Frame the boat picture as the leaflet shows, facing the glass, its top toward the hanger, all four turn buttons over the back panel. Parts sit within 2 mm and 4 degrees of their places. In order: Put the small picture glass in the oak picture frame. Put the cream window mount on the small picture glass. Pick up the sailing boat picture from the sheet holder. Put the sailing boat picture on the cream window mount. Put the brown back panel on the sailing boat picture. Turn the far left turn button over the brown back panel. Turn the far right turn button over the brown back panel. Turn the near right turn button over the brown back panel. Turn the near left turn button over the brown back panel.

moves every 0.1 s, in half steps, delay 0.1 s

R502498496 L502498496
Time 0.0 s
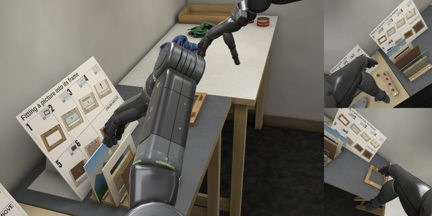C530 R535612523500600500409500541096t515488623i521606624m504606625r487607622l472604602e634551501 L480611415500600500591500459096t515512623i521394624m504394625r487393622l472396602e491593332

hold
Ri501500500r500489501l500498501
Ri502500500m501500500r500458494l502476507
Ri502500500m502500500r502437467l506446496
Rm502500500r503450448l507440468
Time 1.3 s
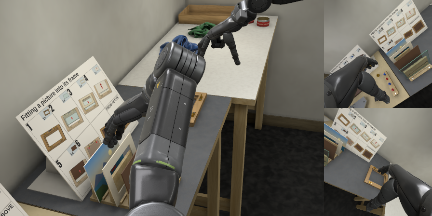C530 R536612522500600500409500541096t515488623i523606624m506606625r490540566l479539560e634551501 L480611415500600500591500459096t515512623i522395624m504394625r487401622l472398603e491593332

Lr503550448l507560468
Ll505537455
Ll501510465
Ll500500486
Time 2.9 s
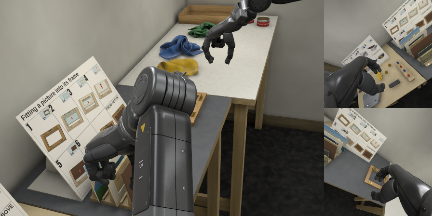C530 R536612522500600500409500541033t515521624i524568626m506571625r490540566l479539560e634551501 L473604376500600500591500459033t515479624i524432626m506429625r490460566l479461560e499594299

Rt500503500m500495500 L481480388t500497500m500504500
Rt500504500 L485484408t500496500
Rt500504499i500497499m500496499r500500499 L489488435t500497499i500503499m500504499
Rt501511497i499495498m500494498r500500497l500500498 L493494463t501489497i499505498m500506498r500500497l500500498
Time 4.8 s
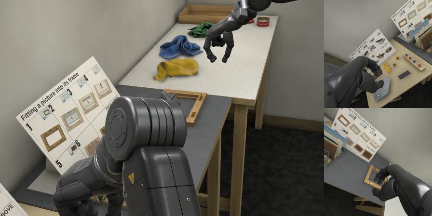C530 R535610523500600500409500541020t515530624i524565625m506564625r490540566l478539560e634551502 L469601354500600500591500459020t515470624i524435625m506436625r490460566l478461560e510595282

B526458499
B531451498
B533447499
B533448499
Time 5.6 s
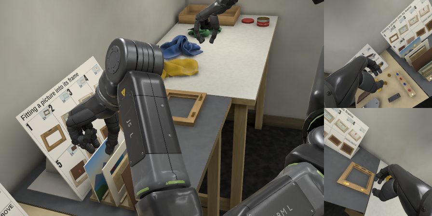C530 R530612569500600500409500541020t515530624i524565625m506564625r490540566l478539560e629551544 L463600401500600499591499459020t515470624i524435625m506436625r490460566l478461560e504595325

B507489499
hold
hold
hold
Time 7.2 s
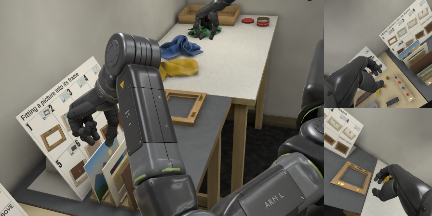C530 R531611575499600499410500544020t515530624i524565625m506564625r490540566l478539560e630552551 L462601405500600500591500458020t515470624i524435625m506436625r490460566l478461560e503595332

R533494523494512504500e535526506
R537496525491514505500e540534508
R539500525488516506500e542540509
R541502525486516506500e542546509
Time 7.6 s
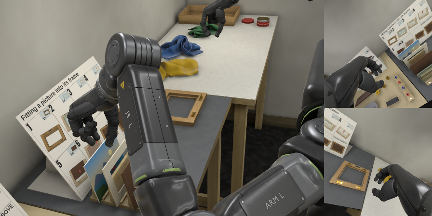C530 R538610579496600494414499551020t515530624i524565625m506564625r490540566l478539560e636556552 L462601405500600500591500458020t515470624i524435625m506436625r490460566l478461560e503596332

R541508522486516506500e541554511
R538510518483516507500e539560512
R532516511481514506500e533566514
R524520505479512507500e525572517
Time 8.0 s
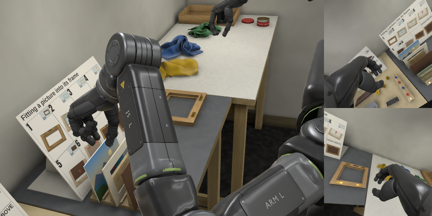C530 R545611583489598484420501560020t515530624i524565625m506564625r490540566l478539560e645566554 L462600405500600500591500458020t515470624i524435625m506436625r490460566l478461560e503596332

R514524498477510507500e518576518
R503526490478506505500e506580521
R492528480478502505500e494582522
R478524472479498503500e480580524
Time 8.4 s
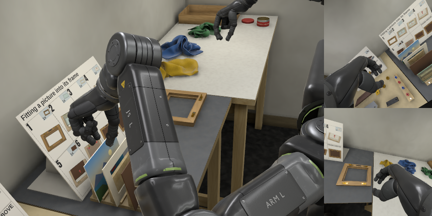C530 R547616581484594471423506564020t515530624i524565625m506564625r490540566l478539560e648580557 L462600405500600500591500458020t515470624i524435625m506436625r490460566l478461560e503595332

R466520461479496503500e467580526
R456514454481492502500e452576526
R447506445484488501500e441566525 Le498498499
R440496440487486498500e431552524
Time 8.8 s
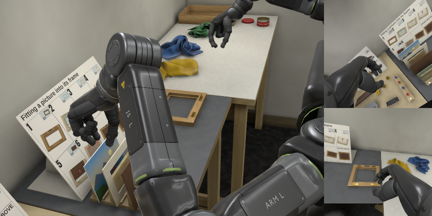C530 R541620574483589458421513560020t515530624i524565625m506564625r490540566l478539560e643595562 L462600405500600500591500458020t515470624i524435625m506436625r490460566l478461560e503596332

R435488433492484498500e418538522
R433478427497482496500e413528520
R435468424500480496500e407510517
R439460424505480494500e407496513 Le503494499
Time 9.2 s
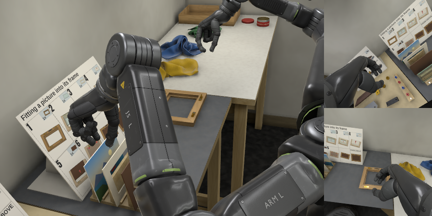C530 R529617561489587452415517550020t515530624i524565625m506564625r490540566l478539560e629604566 L462601405500600500591500458020t515470624i524435625m506436625r490460566l478461560e502596332

R444456424510482494500e405484507
R448450424514482494500e410472503
R455448427518484495500e414464498
R462444433521486494500e419452494
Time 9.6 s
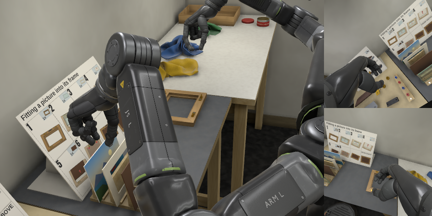C530 R519609547499591458410518541020t515530624i524565625m506564625r490540566l478539560e611601568 L462600405500600500591500458020t515470624i524435625m506436625r490460566l478461560e503595332

R469444436522488495500e429448490 Le500500500
R475444441525490494500e435442486 Le500496500
R481448447524494496500e443444484
R487452454524496496500e451444481 Le498504504
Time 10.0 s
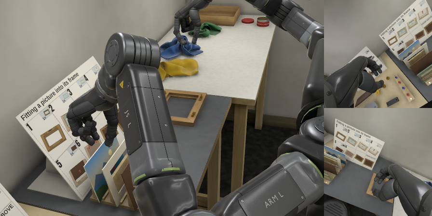C530 R513599536505596472408516536020t515530624i524565625m506564625r490540566l478539560e597592566 L462601405500600500591500458020t515470624i524435625m506436625r490460566l478461560e503595332

R491452458523496498500e460446481
R493458463521498497500e466446479
R495462469519498498500e474452481
R498468477518500500500e479460483
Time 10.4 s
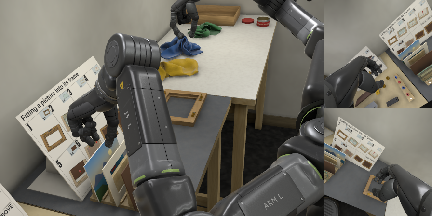C530 R510591529508599487408512537020t515530624i524565625m506564625r490540566l478539560e588581563 L462601405500600500591500458020t515470624i524435625m506436625r490460566l478461560e502596332

R501474480515500501500e485468486
R503478486511500501500e488474488
R503486490507500499500
hold
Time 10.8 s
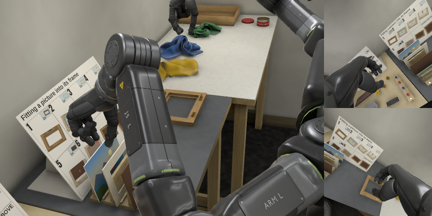C530 R510587525508600496408509538020t515530624i524565625m506564625r490540566l478539560e585575560 L462601405500600500591500458020t515470624i524435625m506436625r490460566l478461560e503596332

hold
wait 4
R504498502
hold
hold
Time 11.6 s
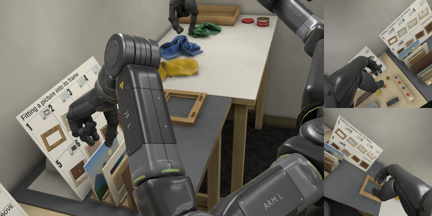C530 R510586525508600497408509538020t515530624i524565625m506564625r490540566l478539560e585574559 L462601405500600500591500458020t515470624i524435625m506436625r490460566l478461560e502596332

hold
R499508488
R493518474
R483536452499498497500
R475548432
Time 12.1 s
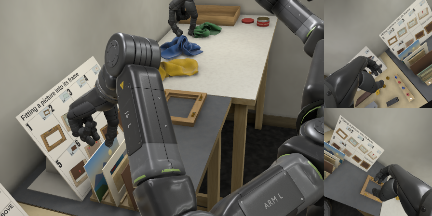C530 R509589522508600497408509538020t515530624i524565625m506564625r490540566l478539560e584574559 L462601405500600500591500458020t515470624i524435625m506436625r490460566l478461560e502596332

R468560415500498496500
R464564409498498495500e437506469
R464568405
R465568407497498496500
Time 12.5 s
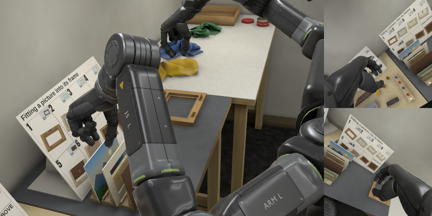C530 R503600507512599496408512536020t515530624i524565625m506564625r490540566l478539560e573576555 L462601405500600500591500458020t515470624i524435625m506436625r490460566l478461560e502596332

R468570406497498496500
R466568406497498496500
R466568406497498496500
R465568407e434518439
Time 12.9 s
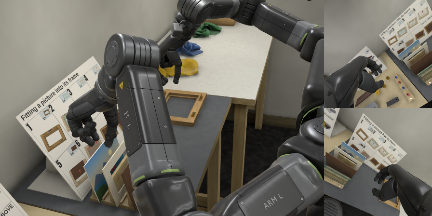C530 R496613489514599495408515535020t515530624i524565625m506564625r490540566l478539560e560579546 L462601405500600500591500458020t515470624i524435625m506436625r490460566l478461560e503596332

R467568408499498497500
R467566408497498496500
R467566408497498496500
R466566410497498496500
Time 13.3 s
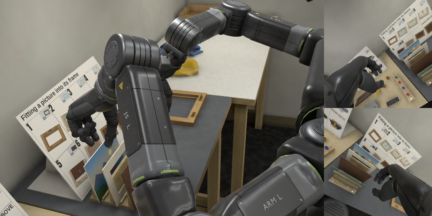C530 R489627471517598494408518534020t515530624i524565625m506564625r490540566l478539560e547583534 L461601405500600500591500458020t515470624i524435625m506436625r490460566l478461560e502596332

R469566414
R473562423498498499500
R483552447498498499500
R491540473e485518471
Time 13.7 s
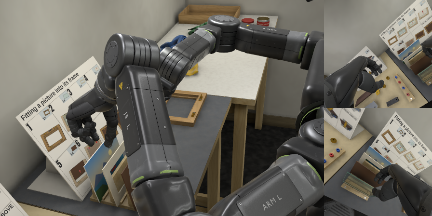C530 R482639455520598494408521532020t515530624i524565625m506564625r490540566l478539560e538590520 L461601405500600500591500458020t515470624i524435625m506436625r490460566l478461560e502596333

R499522493
hold
hold
hold
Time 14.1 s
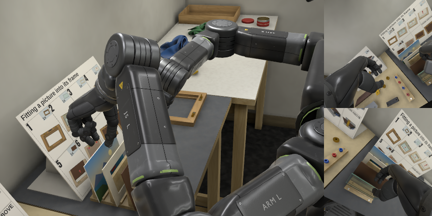C530 R482644453520598493407521532020t515530624i524565625m506564625r490540566l478539560e536592517 L462601405500600500591500458020t515470624i524435625m506436625r490460566l478461560e502596333

hold
R504506502t500501500i500499500m500499500
R506516501t500505499i500497499m500497499r500500499l500500499
R509526500t500502500i500497500m500498500r499500500l501500500
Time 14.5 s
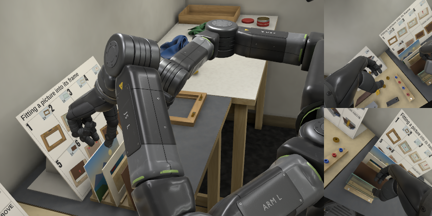C530 R482644452520598493407521532019t515530624i524564625m506563625r490540566l478539560e536593517 L461601405500600500591500458020t515470624i524435625m506436625r490460566l478461560e502596333

R512530499t500503499m500498499r499500500
R510528498t501508498i499496499m500496498r500501498l500500498
R509524500t500502501i500497500m500497500r501500500l500500501
R506512501i500496500m500497501l500500501
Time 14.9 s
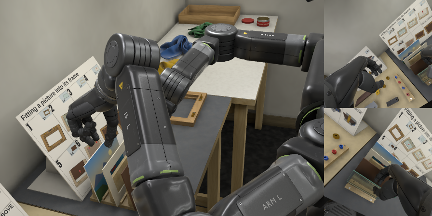C530 R483650452520598493408521532008t516537623i523560625m506559624r490540565l479539558e536596517 L462601405500600500591500458020t515470624i524435625m506436625r490460566l478461560e502596333

R504506500t499500501m500498501
Rt500504500i500495500m500496500
Rt500505500i500496500m500495500
Rt500504500i500495500
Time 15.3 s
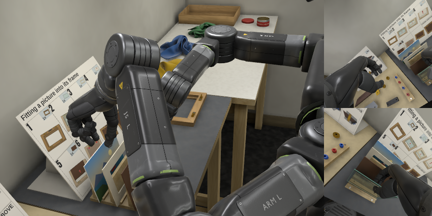C530 R483652452520598493407521532003t515538624i524556625m506556625r491540566l479539560e536597517 L462601405500600500591500458020t515470624i524435625m506436625r490460566l478461560e502596333

Ri500496500m500495500
Rt500505498i499498499m500498499l500500499
Rt501512495i498496497m500496497r499500498l500500497
Rt502518493i498494497m500494496r500500497l501500497
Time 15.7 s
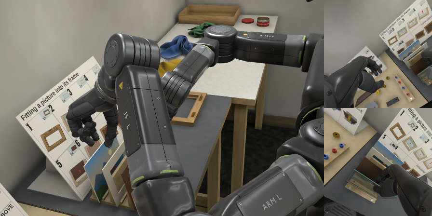C530 R483652452520598493407521532000t515539624i523553625m506553625r491540566l479539559e536597517 L461601405500600500591500458020t515470624i524435625m506436625r490460566l478461560e502596333

R504494502t502516494r500500497
R504482502i499492497m499493496r500500497l501501497
R504466506r500500497
R507454521r500500497l500500498
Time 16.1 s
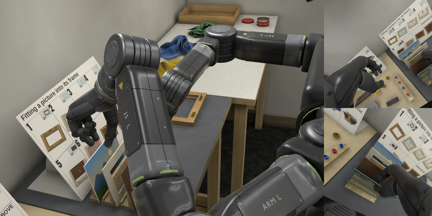C530 R483650452520598493407521532000t515541624i524553625m506553625r490540562l479540555e536597517 L461601405500600500591500458020t515470624i524435625m506436625r490460566l478461560e502596333

R517452544r500500497l500500498e519470538
R528464576e532478562
R540478601r500501498l500501498e549488586
R544490617e562498597
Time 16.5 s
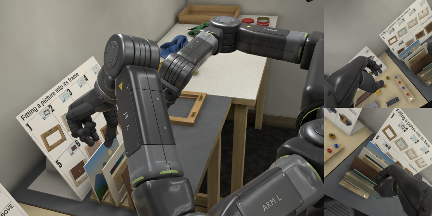C530 R486643462519598493407520532000t515541624i524553625m506553624r491540559l479540553e540592524 L461601405500600500591500458020t515470624i524435625m506436625r490460566l478461560e502596333

R546490620499500497500
R544492619r499501499l500501499
R544490619
R544490619
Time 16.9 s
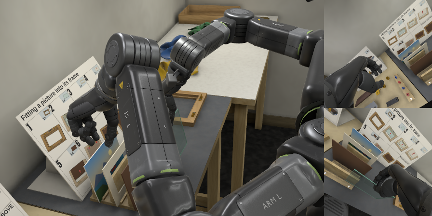C530 R495641484520598493408521532000t515541624i524553625m506553624r490541557l478541552e553592543 L462601405500600500591500458020t515470624i524435625m506436625r490460566l478461560e502596333

R544490619r500501499e596498573
R544492621
R539492621501500498500
R536494624502500496500
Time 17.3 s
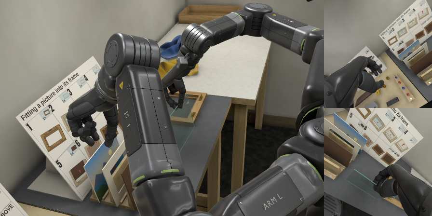C530 R503640507520598493408521532000t515541624i524553625m506553624r490542556l478542551e571593557 L462601405500600500591500458020t515470624i524435625m506436625r490460566l478461560e502596332

R531496624501500494500
R529498623501498494500e577504529
R527498624501498494500e569502522
R525496623501498494500e561498516 Le500498500
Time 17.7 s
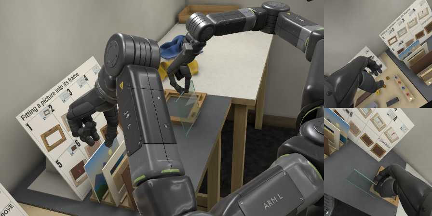C530 R508640530524597493408525531000t515541624i524553625m506553624r490542556l478542551e587594564 L462601405500600500591500458020t515470624i524435625m506436625r490460566l478461560e502596332

R519498625501500494500
R506498625503500495500
R491506620501498494500
R475512612501498494500
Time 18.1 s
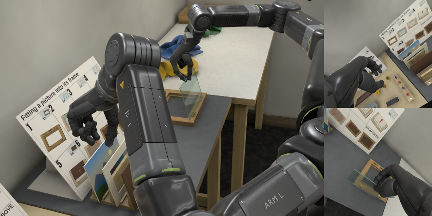C530 R511640554528596494409528531000t515541624i524553625m506553624r490542556l478542551e596595566 L462601405500600500591500458020t515470624i524435625m506436625r490460566l478461560e503596332

R465520594503498495500
R474530563
R487532527
R499522506
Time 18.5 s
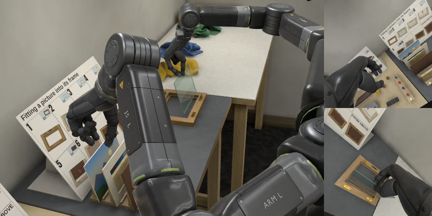C530 R506645570531595494410531530000t515541624i524553625m506553624r490542556l478542551e592597565 L461601405500600500591500458020t515470624i524435625m506436625r490460566l478461560e503596332

hold
hold
hold
hold
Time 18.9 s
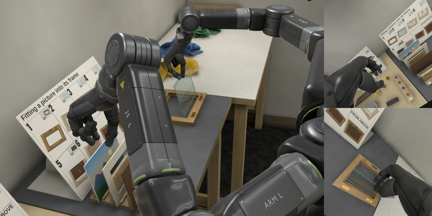C530 R506647571531595495410531530000t515541624i524553625m506553624r490542556l478542551e591598565 L462601405500600500591500458020t515470624i524435625m506436625r490460566l478461560e503596332

hold
hold
R500496496
hold
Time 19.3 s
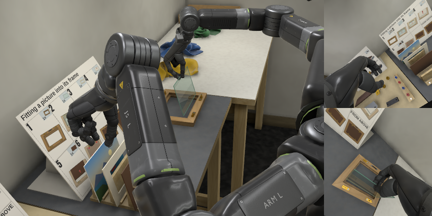C530 R506647571531595495410531530000t515541624i524553625m506553624r490542556l478542551e591598565 L462601405500600500591500458020t515470624i524435625m506436625r490460566l478461560e503596332

hold
hold
R504492497503498499500
R507488495505498498500
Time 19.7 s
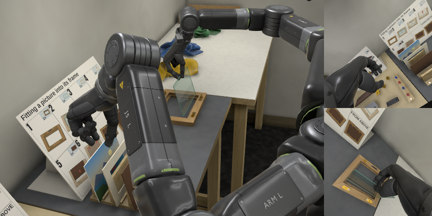C530 R505647570531595495410531530000t515541624i524553625m506553624r490542556l478542551e591598565 L462601405500600500591500458020t515470624i524435625m506436625r490460566l478461560e503596332

R508488493508496497500
R510494494508496497500
R509506495e502494501
R508516497m500494497r500501499
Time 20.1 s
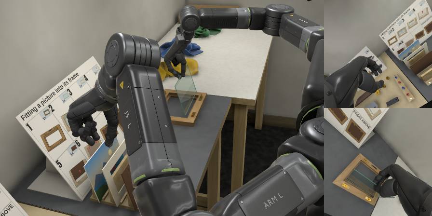C530 R507646569532595500410531529000t515541624i524553625m506553624r490542556l478542551e591597565 L462601405500600500591500458020t515470624i524435625m506436625r490460566l478461560e503596332

R508516493501500498500
R506508487
R506500483
R503496484
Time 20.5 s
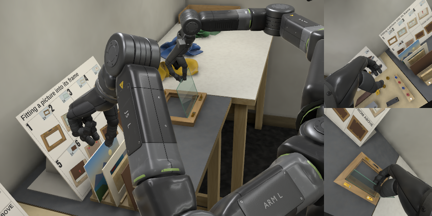C530 R508649568533594501410531530000t515541624i524553625m507553624r490543556l478542551e592597566 L462601405500600500591500458020t515470624i524435625m506436625r490460566l478461560e502596332

R504500495495500502500
R505506507489500504500
R510512512
R512512508495500502500t501511496i498494497m499496498
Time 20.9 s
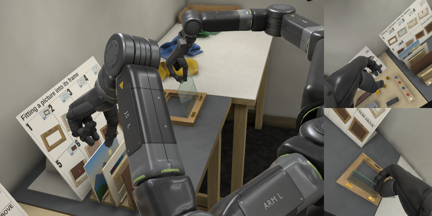C530 R508650568532595497409531528000t515541624i524553625m507553624r490543556l478542551e593598566 L462601405500600500591500458020t515470624i524435625m506436625r490460566l478461560e502596332

R508506502t500504499i499498499m500498499
Rt500499500i500501500m500501500
Rt500499500m500501500
Rt500499500i500502500m500502500
